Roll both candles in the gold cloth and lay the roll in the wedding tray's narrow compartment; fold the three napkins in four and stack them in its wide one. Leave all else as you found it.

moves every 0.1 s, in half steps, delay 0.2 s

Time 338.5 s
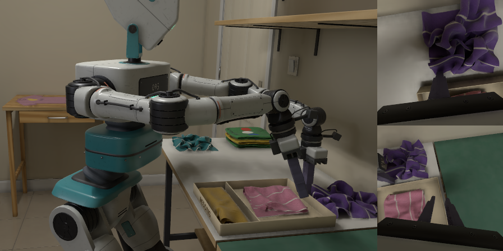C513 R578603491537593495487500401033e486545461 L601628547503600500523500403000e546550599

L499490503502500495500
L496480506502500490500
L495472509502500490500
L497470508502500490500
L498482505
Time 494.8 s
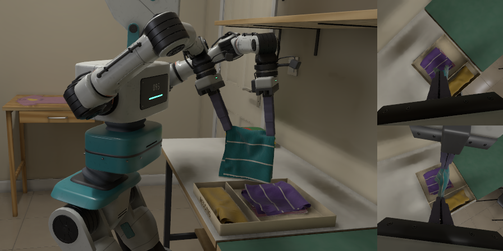C513 R529571534541590484463500407003e480501474 L560571522515599495463500407002e537509600

R501500502 L501500502
hold
hold
hold
hold
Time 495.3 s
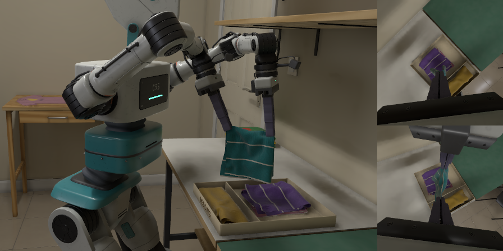C513 R529571534541590483462500407003e480501474 L560571522515599494463500407002e537509600

hold
hold
hold
hold
hold
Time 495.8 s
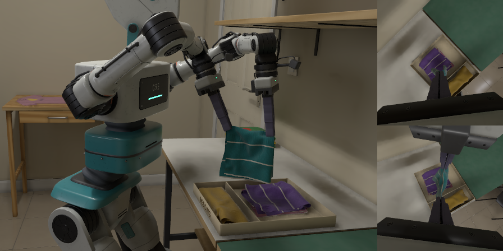C513 R529571534541590483462500407003e480501474 L560571522515599494463500407002e537509600

hold
hold
hold
R508500483492492501500 L510500493492492501500
R517500469483484501500 L520500487483484501500
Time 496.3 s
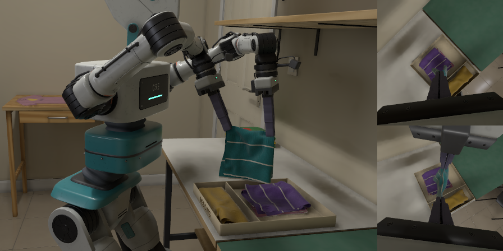C513 R529571534541590483462500407003e480501474 L560571522515599494463500407002e537509600

R521500463479480502500 L525502483478480501500
R521500463479480502500 L525500483478480501500
R521498463478482501500 L523498483478480501500
R519498463478482501500 L524500485479480502500
R519498463478480501500 L524500485479482502500
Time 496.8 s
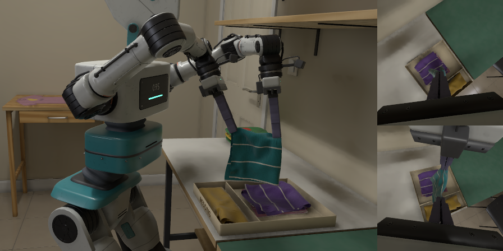C513 R533571527543587477475487404003e480502472 L565571519516597483476487404002e539511604

R521500463479480502500 L526500484478482501500
R521498463479480502500 L525500483478480501500
R522500464478480501500 L526500484478480501500
R522504466481482497500 L523502483482482499500e501500513
R524508465485482496500 L523506483485482496500
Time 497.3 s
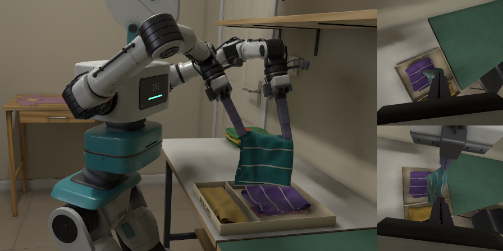C513 R539571517546583469494468406003e479502470 L571571515519593467494468406002e541514610

R526510465487482495500 L523506483487482495500
R526512465487482495500 L525506483487482495500
R527512467487484495500 L525506483486482493500
R527510467488484497500 L523508483486482493500
R525512467488482497500 L523506483487482495500
